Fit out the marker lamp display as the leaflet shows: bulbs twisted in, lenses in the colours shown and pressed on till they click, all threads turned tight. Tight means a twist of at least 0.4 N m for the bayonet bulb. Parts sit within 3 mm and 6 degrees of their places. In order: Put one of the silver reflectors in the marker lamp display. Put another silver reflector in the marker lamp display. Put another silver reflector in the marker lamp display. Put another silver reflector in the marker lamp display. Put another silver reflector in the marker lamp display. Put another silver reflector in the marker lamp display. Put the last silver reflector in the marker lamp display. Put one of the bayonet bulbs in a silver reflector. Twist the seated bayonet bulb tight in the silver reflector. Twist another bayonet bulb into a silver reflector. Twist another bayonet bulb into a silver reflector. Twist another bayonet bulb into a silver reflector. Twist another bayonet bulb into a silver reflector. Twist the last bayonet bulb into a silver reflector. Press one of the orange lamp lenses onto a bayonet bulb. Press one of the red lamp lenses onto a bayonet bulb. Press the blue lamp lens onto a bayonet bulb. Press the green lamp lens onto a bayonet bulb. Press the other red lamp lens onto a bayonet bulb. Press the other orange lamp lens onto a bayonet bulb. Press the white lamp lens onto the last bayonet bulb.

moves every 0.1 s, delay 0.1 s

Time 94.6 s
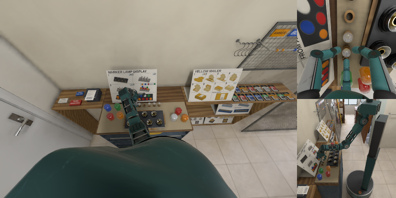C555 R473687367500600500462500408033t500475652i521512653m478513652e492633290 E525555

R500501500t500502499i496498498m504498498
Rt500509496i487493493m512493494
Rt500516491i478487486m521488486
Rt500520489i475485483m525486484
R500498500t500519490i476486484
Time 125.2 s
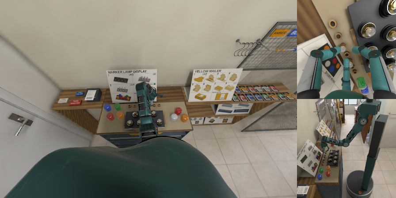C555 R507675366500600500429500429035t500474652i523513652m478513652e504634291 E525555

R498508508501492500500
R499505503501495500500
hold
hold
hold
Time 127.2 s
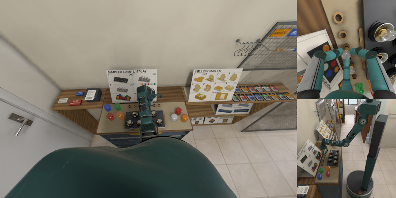C555 R507681368500600501436500423018t500482651i515509651m485508651e504635290 E525555

R494478487500489500500
R492488481499485500500
R491496477499483500500
R491498477500483500500
R491500476500483500500
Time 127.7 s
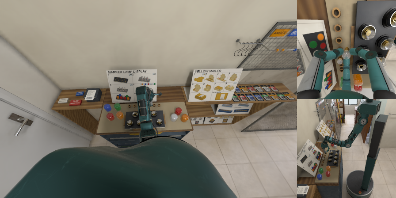C555 R503674358500600501459501409018t500482651i515509651m485508651e505640281 E525555

R490500477500482500500
R491501477499482500500
R491501478499483501500
R492502480500485501500
R493503483500487500500
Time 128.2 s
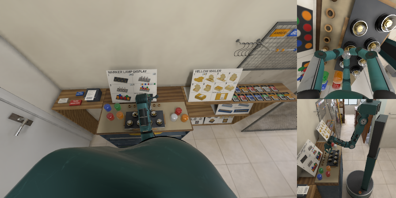C555 R498674346500600501489501401018t500482651i515509651m485508651e506645269 E525555

R496506489499492500500t500519490i478486485m522486485
R498508496499496500500
R500506499i478486485m522486485
R500503500i478486485m522486485
R500501500500500501500i478486485m522486485
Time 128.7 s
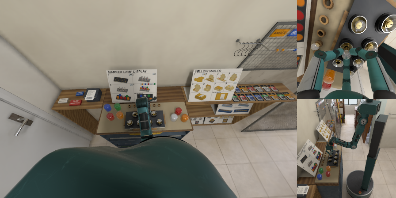C555 R497677343500600500498500400018t500482651i515509651m485508651e507646266 E525555

Ri478486485m522486485
Ri478485485m522486485
Ri478485485m522486485
R500502500i478485485m522486485
R501504500i478485485m522486485
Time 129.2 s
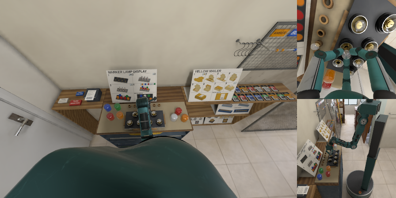C555 R497677343500600500498500400018t500482651i515509651m485508651e507646266 E525555

R501505500i478485485m522486485
R500506500i478485485m522486485
R499506500i478485485m522485485
R499506500i478485485m522485485
R500506500i478485485m522485485
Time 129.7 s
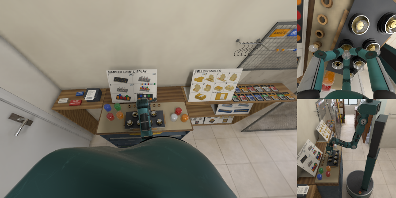C555 R497681343500600500498500400018t500482651i515509651m485508651e507646265 E525555

R500505500i478485485m522485485
R500504499i478485485m522485485
R500504499500503500500i478485485m522485485
R500502500500518500500i478485485m522485485
R500501500500535500500i478485485m522485485
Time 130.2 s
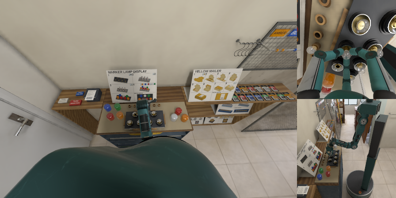C555 R496682343499600500487500401018t500482651i515509651m485508651e507646265 E525555

R500501500500543500500i479485485m522485485
R500501500499544499500i479485485m522485485
R500501500499545499500i479485486m522485485
R500501500500545500500i479485486m522485485
R500501500500545500500i479485486m522485485
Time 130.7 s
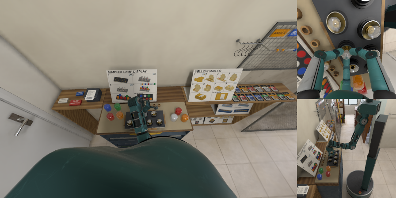C555 R497683343500600501418500442018t500482651i515509651m485509651e502643272 E525555

R500500500499541500500t500514493i484488490m517488490
R500498500499526500500t500505498i494496497m506496497
R500496500500508500500t500499500i501500500m499500500
R500495500500485500500t500499500
R500496500500466500500t500499500i501501500m499501500
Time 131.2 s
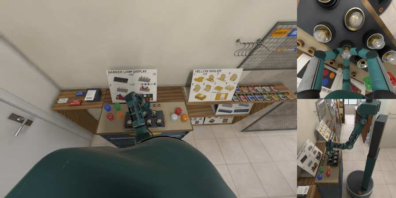C555 R496682343500600500405500469022t500480652i517510652m484509652e500641277 E525555

R501498499500456500500t500498499i501501499m499501499
R501500499500453501500t500497500i502501500m497502500
R500500500500453501500i502501500
R500500501501455500500t500499501i502501501m499501501
R500501501501469500500t500505501i496498501m505497501
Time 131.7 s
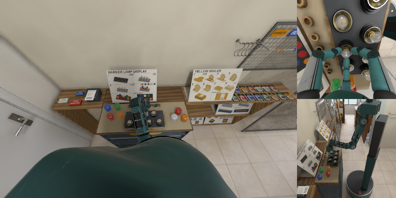C555 R496681343500600499460500409027t500477651i519511651m481511652e505645267 E525555

R500501500501487500500t500510501i492495501m508495501
R500501499t500510501
Rt500502498i496498497m505497497
Rt500509493i486492490m515491489
Rt500517488i477487483m524486482
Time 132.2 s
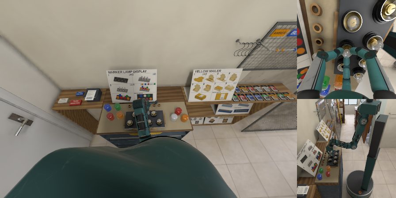C555 R496681343500600501471501404020t500482652i516509652m485509653e506646266 E525555

Rt500518489i477487484
hold
R500501500500503500500t500523486i471483478m530483477
R500503500500510500500t500526483i467481473m533481472
R500505500500519500500t500526483m534480471
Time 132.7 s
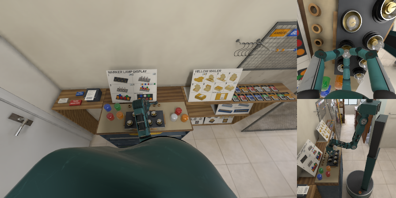C555 R496682344500600501464501407017t500483651i515509651m485508651e505645266 E525555

R500505500499527500500t500526483i467481473
R500504500499532500500
R500504500499534500500
R500504500500535500500
R500504499500536500500
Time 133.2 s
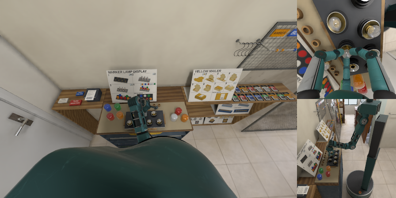C555 R496682344500600501421500439016t500484650i515509650m486508651e502643273 E525555

R500504499499531500500
R500505500499518499500
R500505499m532481473
R500505499499504500500
hold
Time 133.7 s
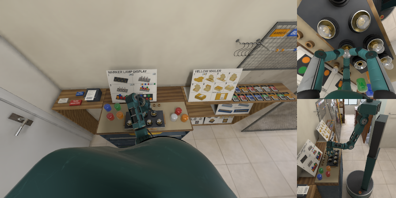C555 R496682344500600501408500461016t500484650i515509650m486508650e500642277 E525555

hold
R500502499t500516492i478487486m521488486
R500500499t500503499i496498498m504498498
Rt500499500i501500500m499500500
R500501499500502500500t500499500i501501500
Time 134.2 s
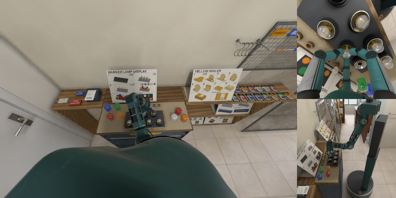C555 R497681343500600500407500463019t500483650i516509651m485509651e500642276 E525555

Rt500498500i501501500m499500500
Rt500498500i502501500m499501500
R500501500t500497500i503502500m498501500
R500499500t500498499i502501500
R500492501500499500500
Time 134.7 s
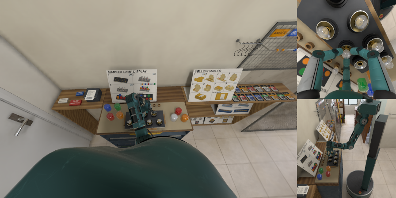C555 R497682343500600500407500464025t500479650i519511651m482510651e500642276 E525555

R499485502500498500500t500501500m499501500
R496483507500494500500t500498502i502501501m497502501
R493485513500488500500t500496502i503502501m496502501
R490490519500484500500
R489494523500483500500t500497501i503502501
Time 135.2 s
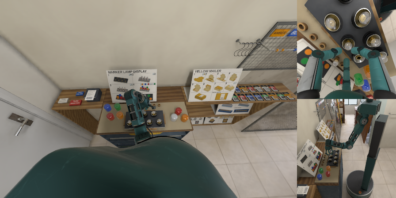C555 R494674348500600500414500449031t500476651i521512651m479512652e498639281 E525555

R488496525500483500500t500498501m498501501
R488499525500483500500
R488501524501483500500
R488502524501484501500
R489505521501485501500
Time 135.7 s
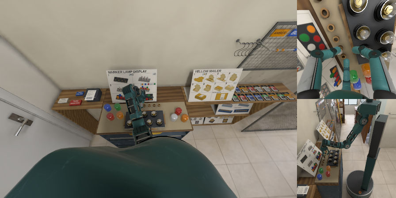C555 R487674362500600500434500425035t500474652i523513652m477513653e496635289 E525555

R491508519501486500500
R494509512501490500500
R497507506501494500500
R499504502500497501500
hold
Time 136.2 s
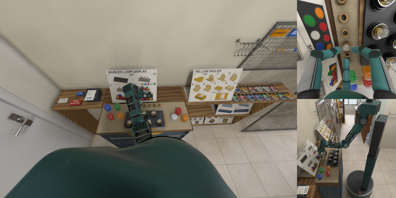C555 R484678367500600500447500415035t500474652i523513652m477513653e495633291 E525555

hold
hold
R500511500
R500521500
R500523500
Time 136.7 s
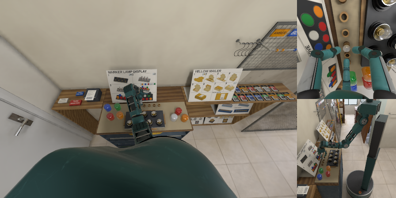C555 R484682368500600500447499415035t500474652i523513652m477513653e496633291 E525555

R500519500t500503500i498499500m503498500
R500512500t500508500i493496500m508496500
Rt500511500i490494500m510494500
R500501500t500503499i496498499m504498498
Rt500509496i488493494m512493493
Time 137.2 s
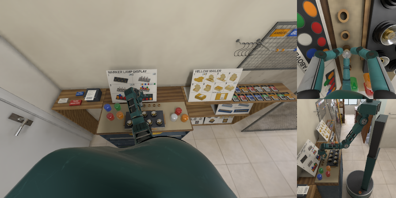C555 R484687368500600500447500415022t500481653i517510653m483510653e496634290 E525555

Rt500516491i480488487m521488486
Rt500521489i475485483m525485483
R500498500t500519490m524486484
R500490500i476486484
R500482499500499500500m524486485
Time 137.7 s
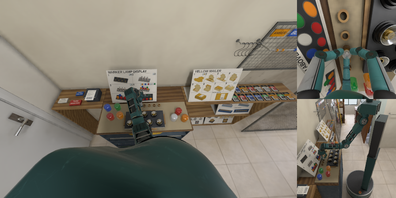C555 R484686367500600500447500415018t500483651i516509651m485509651e496634290 E525555

R499476497501495500500
R498475493500491500500
R496480486500487499500
R495487481500484500500
R494493478499483500500
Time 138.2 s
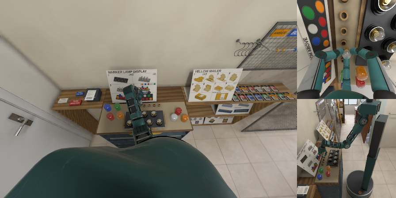C555 R482675362500600501464501407018t500483651i516509651m485508651e497637285 E525555

R494496477499483500500
R493498477500482500500
R493499477500482500500
R493500478500483500500
R494501478499483500500
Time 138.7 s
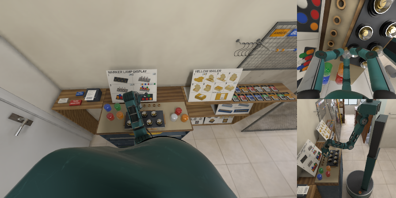C555 R479674350500600501496501400018t500483651i516509651m485508651e499642275 E525555

R495502480499485500500
R496504484500487501500
R497507490500491501500
R499508495499496500500
R499506498
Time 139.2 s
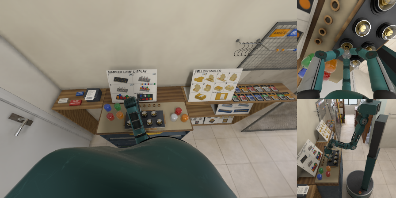C555 R477676343500600500516500401018t500483651i516509651m485508651e502645268 E525555

hold
hold
hold
R501500500
R501502500
R501505500
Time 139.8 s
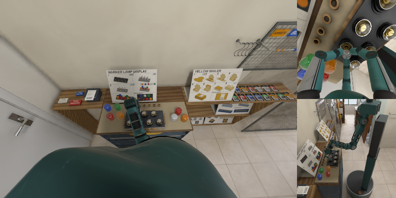C555 R477677342500600500516500401018t500483651i516509651m485508651e502645268 E525555

R501506500
R500505500
R499505500
R499506500
R499506500
